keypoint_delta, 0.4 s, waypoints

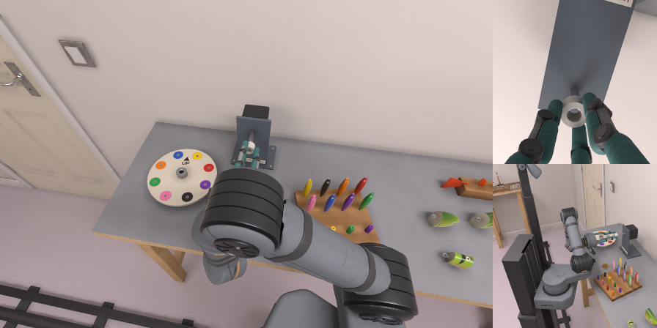R 6 502 431, 17 0 99, -54 83 9, 27. Base. Camera 668, 0 79 61, 100 0 0

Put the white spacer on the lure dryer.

R504500517485523503514478498 B500500500
